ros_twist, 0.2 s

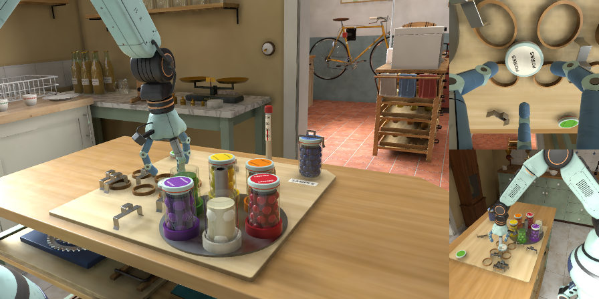R 522 54 57, 15 0 -99, 49 87 8, 79, tips 0 -47 147, 41 24 147, -41 24 147. Base. Camera -143 -511 366, 81 51 -30, 52 -85 -4

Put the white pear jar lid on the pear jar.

twist: {linear: {x: -0.011, y: 0.000, z: -0.053}, angular: {x: -0.01, y: 0.02, z: 0.00}}
gripper: {position: 0.079}
thumb: {thumb_x: 0.000, thumb_y: 0.000, thumb_z: 0.000}
index: {index_x: 0.000, index_y: 0.000, index_z: 0.000}
middle: {middle_x: 0.000, middle_y: 0.000, middle_z: 0.000}
cmd_vel: {linear: {x: 0.000, y: 0.000}, angular: {z: 0.00}}
